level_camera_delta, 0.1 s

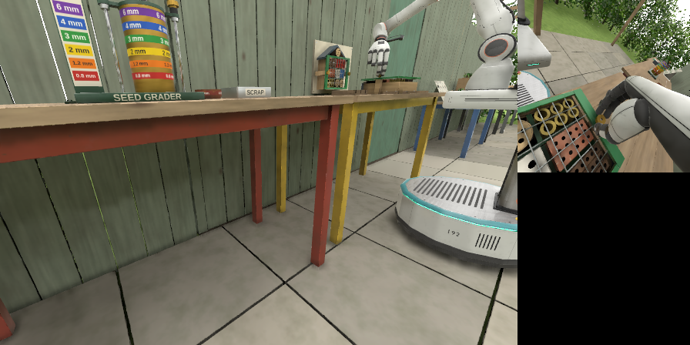R 729 -112 1412, -1 100 -4, -43 -4 -90, 20, tips 21 45 176, 34 85 178, 9 88 178, -14 57 94, -30 55 84. Base. Camera 807, -1 33 94, 100 2 0

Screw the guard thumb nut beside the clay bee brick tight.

R500500500500500500483t501513497i498495498m500493498r500500496l501500496 B500500500
